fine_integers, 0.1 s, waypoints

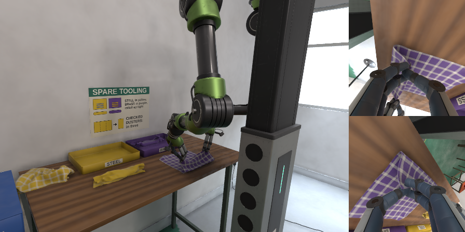R 294 -132 910, -13 44 -89, -72 58 39, 0, tips 0 -2 141, 12 4 144, -12 2 143. L 288 69 909, -7 -38 -92, 98 16 -14, 0, tips 0 -1 141, 12 -5 147, -12 0 145. Base. Camera -430 777 1344, 73 -66 -21, -66 -75 4
29434,-13169,90954,-12177,27380,7195,0,0,-160,14117,1151,444,14436,-1152,201,14331,28829,6911,90862,18545,22382,-5050,0,0,-77,14131,1151,-457,14678,-1152,-5,14456,0,0,0

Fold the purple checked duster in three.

31451,-13322,90065,-12172,27437,7201,0,0,1355,13206,1152,-947,13740,-1152,-980,13728,30590,6885,90005,18605,22636,-5442,0,0,-1673,13137,1152,1458,13601,-1151,1533,13588,-24,0,1
